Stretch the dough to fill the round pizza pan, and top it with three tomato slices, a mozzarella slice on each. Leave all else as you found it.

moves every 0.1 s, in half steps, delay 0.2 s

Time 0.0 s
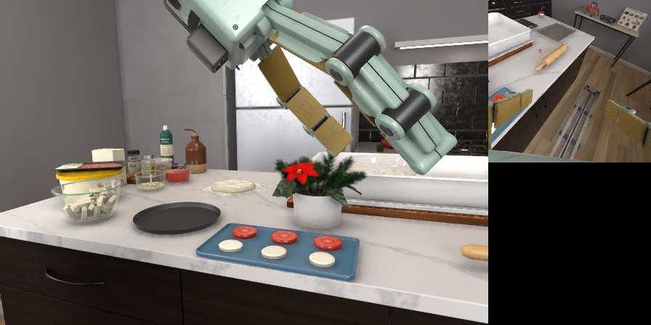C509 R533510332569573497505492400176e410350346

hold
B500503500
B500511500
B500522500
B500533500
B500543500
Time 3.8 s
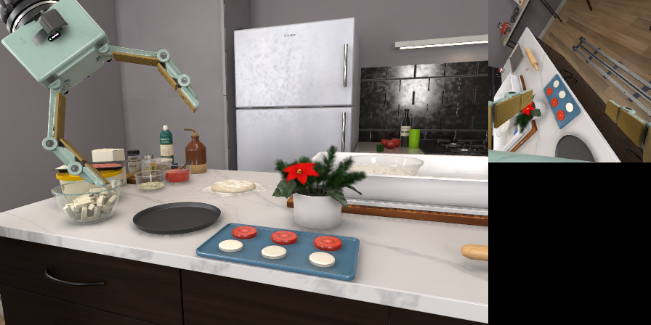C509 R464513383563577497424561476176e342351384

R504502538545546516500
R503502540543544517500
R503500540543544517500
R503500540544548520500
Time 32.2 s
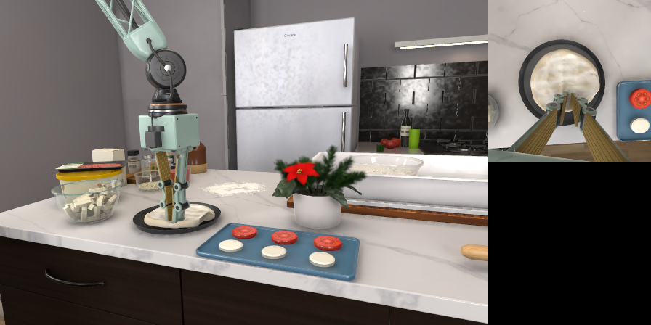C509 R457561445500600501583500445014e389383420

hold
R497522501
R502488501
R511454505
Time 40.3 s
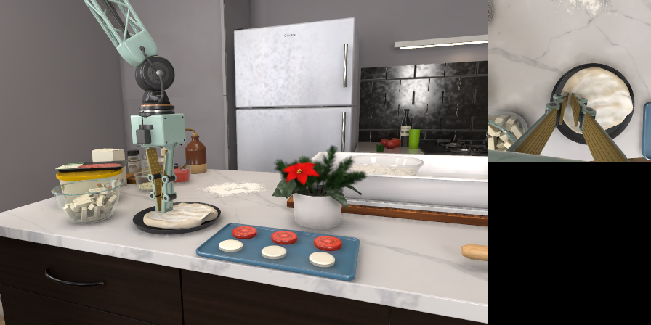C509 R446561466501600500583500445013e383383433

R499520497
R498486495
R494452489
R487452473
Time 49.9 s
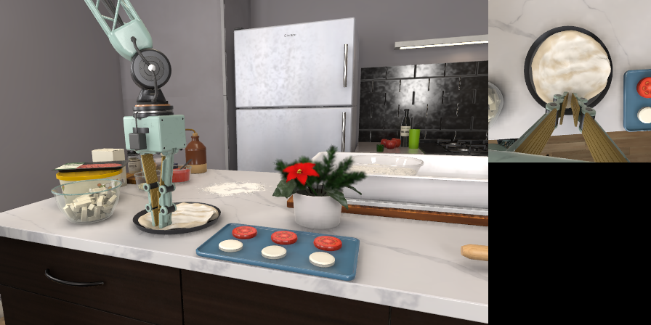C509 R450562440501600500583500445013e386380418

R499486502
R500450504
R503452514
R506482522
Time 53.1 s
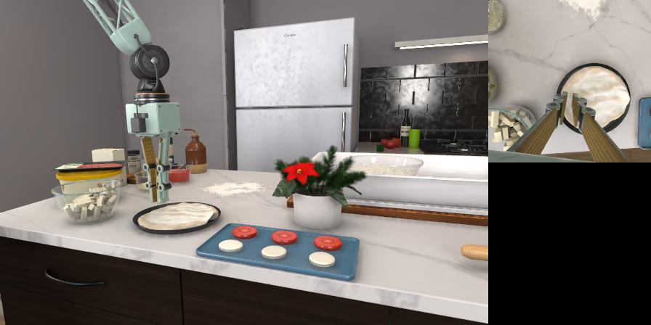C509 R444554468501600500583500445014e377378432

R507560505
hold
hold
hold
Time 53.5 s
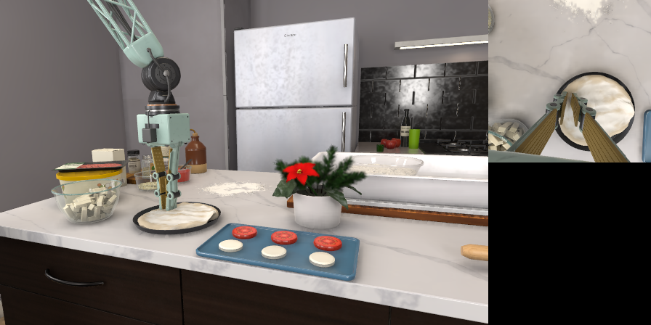C509 R447561471500600500583500445014e383385436

hold
R498520499
R500486496
R503454486
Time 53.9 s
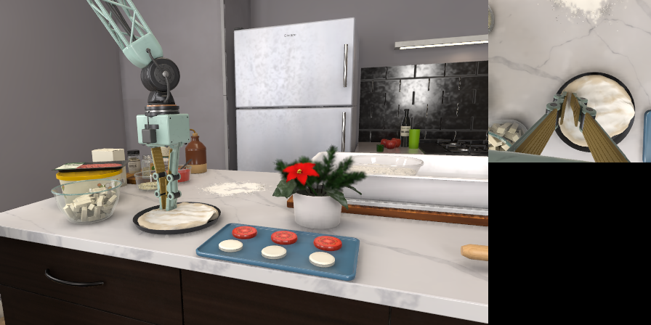C509 R447562471500600500583500445014e383385436

R515454452
R525474419
R532500401
R535500400
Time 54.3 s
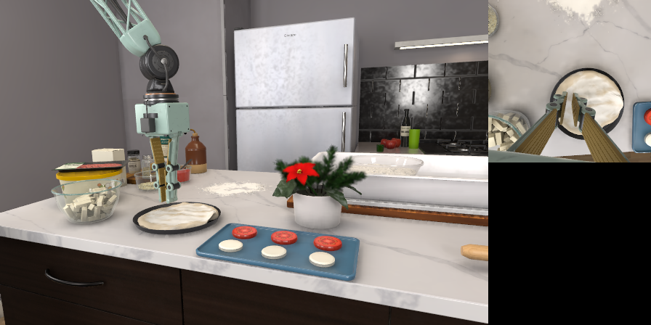C509 R449554465501600500583500445014e380380432

R533496399
R532506405
R520542435
R510572470
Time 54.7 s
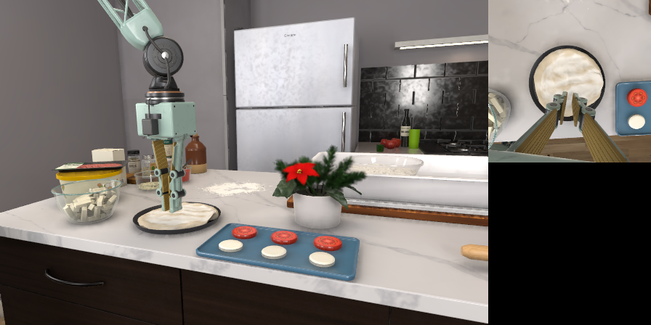C509 R456554444500600501583501445014e384379419

R502562494
R498526499
hold
hold
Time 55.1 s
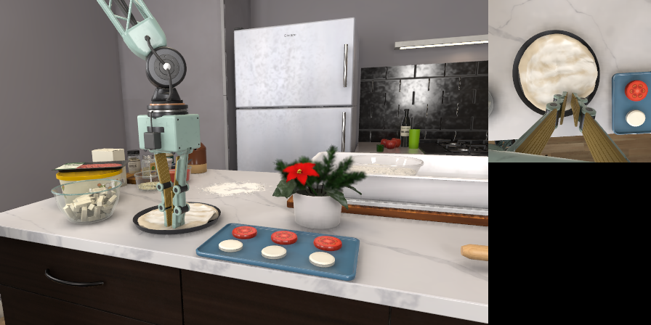C509 R458561438500600501583501445014e390383416

hold
hold
R493486501
R484452502
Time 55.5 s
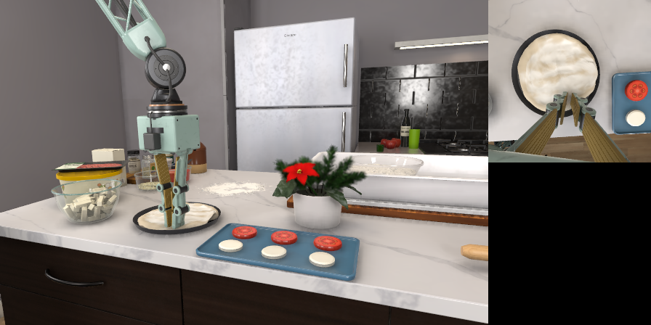C509 R458562438500600501583500445014e390383416

R456452506
R435482510
R446540510
R472572504
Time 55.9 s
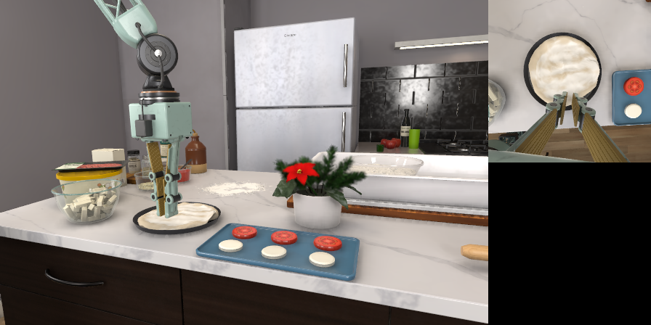C509 R453554439501600501583500445014e384378415

R493560501
R496526500
hold
hold
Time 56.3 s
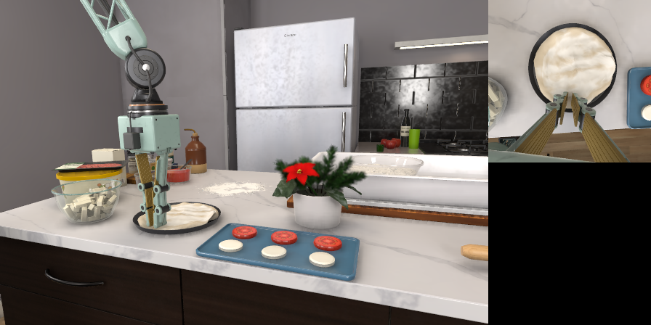C509 R447561439501600500583499445014e384379418

hold
hold
hold
R497520501
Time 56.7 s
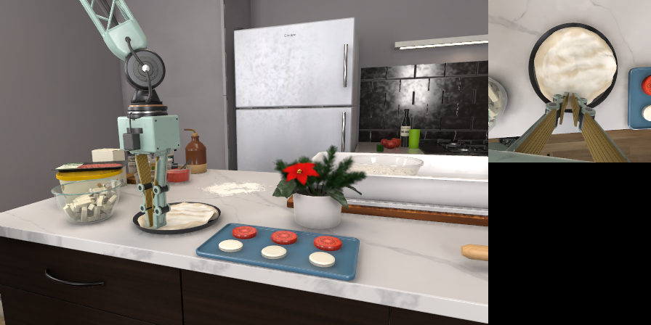C509 R447562440501600500583500445013e385379418

R496484505
R493452512
R482452534
R473474556
R465498570
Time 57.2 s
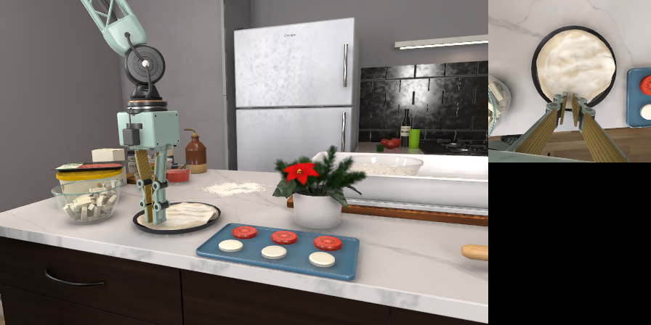C509 R446558441500600500583500445014e381377417

R466508568
R477540547
R490572524
R498560506
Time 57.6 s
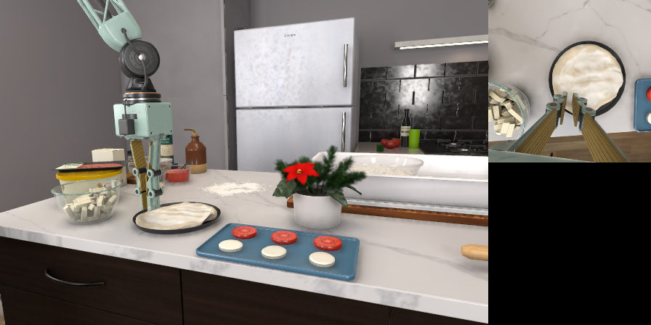C509 R441554451501600500583499445014e376375425

R497528501
hold
hold
hold
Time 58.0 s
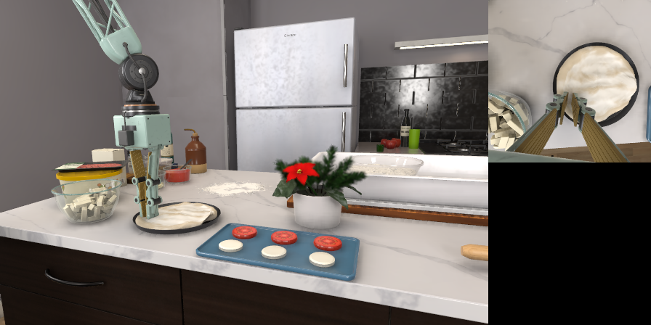C509 R438562456501600500583499445013e380379428

hold
R499526497
R501520498
R504486495
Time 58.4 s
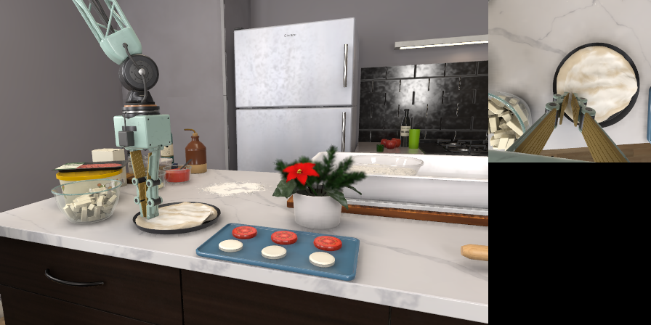C509 R438562456501600500583499445013e380379428

R511454489
R531454472
R553474455
R566498445
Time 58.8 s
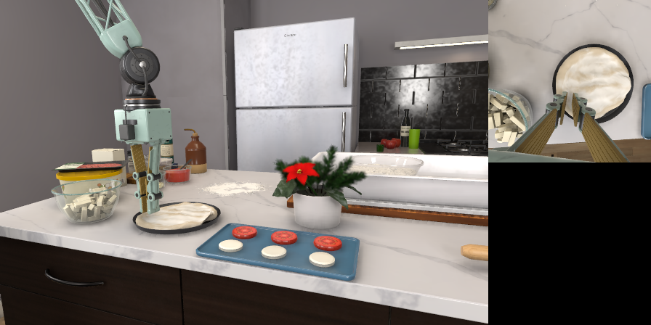C509 R439558455500600500583500445014e377377426

R567500443
R562498443
R561508447
R543542464
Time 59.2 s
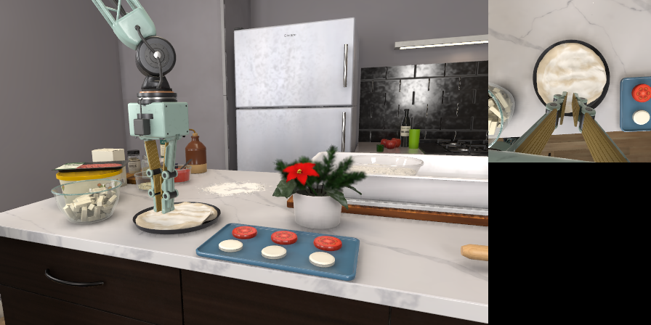C509 R452554444499600501583501445014e382378419

R523572481
R507560494
R499526497
hold
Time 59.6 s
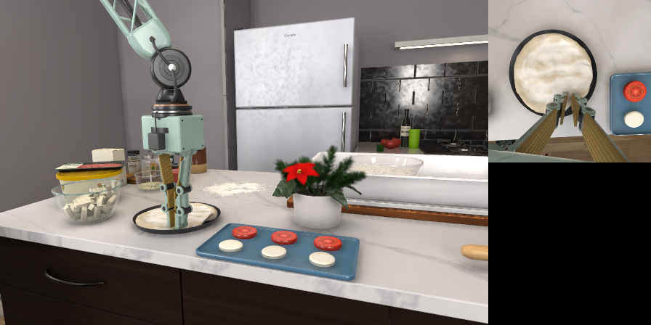C509 R460562438499600501583501445014e391384415

hold
hold
hold
R498526499
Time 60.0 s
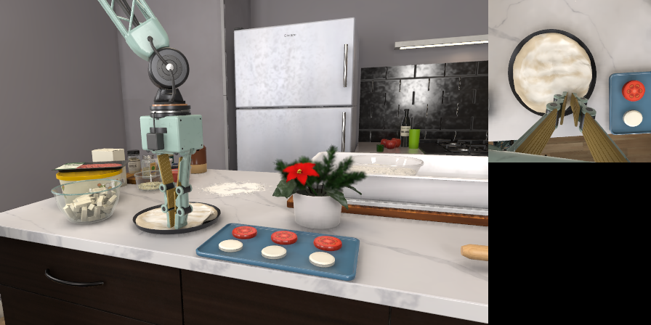C509 R460562437500600501583500445013e391384416

R498518499
R498488499
R499456497
R503430486
R505426476
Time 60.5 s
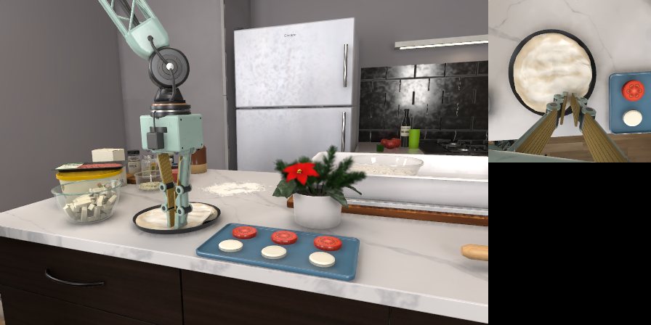C509 R460561437500600501583500445014e390383415

R506456481
hold
hold
hold
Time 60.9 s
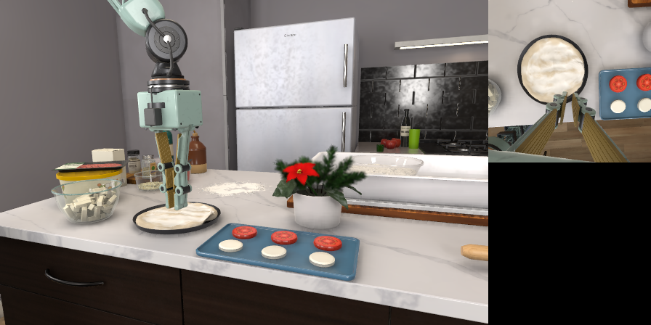C509 R461548434501600501583500445014e384377411

hold
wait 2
R497502501
hold
hold
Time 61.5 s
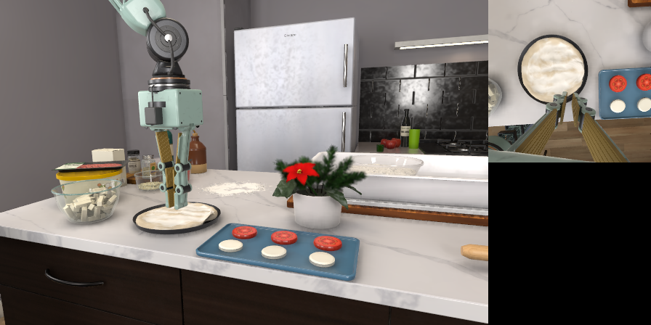C509 R461548434500600500583500445014e384377411

hold
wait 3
R512498492512498507500
R522496483525498512540
R531498476536498513540
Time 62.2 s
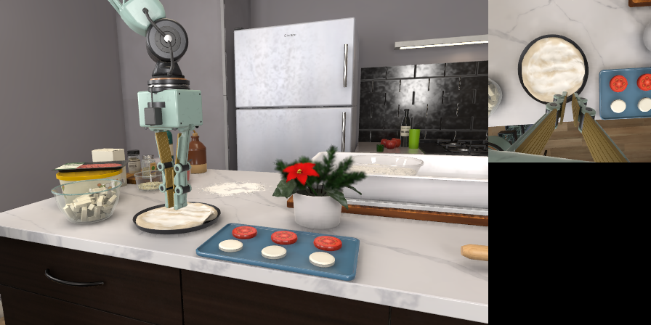C509 R461548434500600500583500445014e384377412

R532498481539500510540
R535498482540500503540
R536500480539502499532
R535502482540504493500
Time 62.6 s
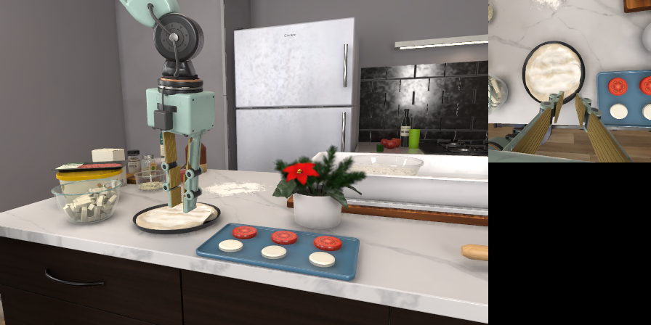C509 R466548431492598520583517448040e391381400

R538500481537506489500
R540502482535510484500
R541504484532512481500
R539506484528514475500
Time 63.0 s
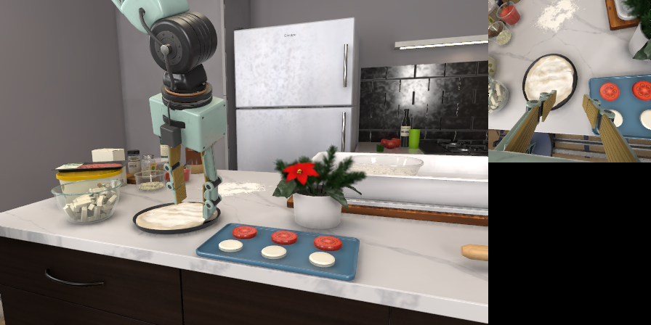C509 R473548427496589544583528452072e397385387

R541504484524516473500
R540508486518518471500
R542510487515520469500
R541510489508522469500
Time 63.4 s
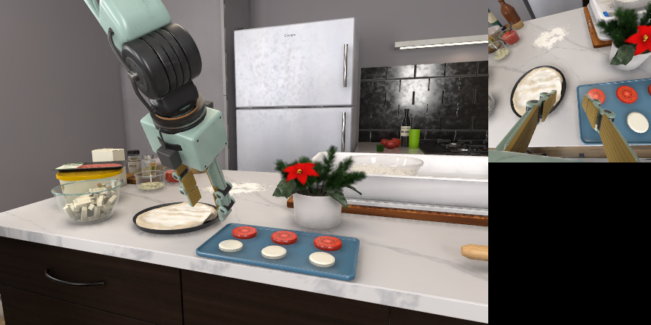C509 R481549424513579560583525450072e400388377

R539510488504522469500
R539510490499522471500
R539512490495524474500
R527510492495518481500
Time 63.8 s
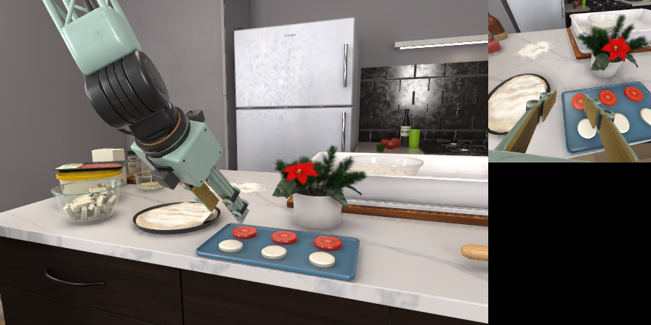C509 R490551422537569562579512440072e401389374

R511506494497510490500
hold
hold
R509522510
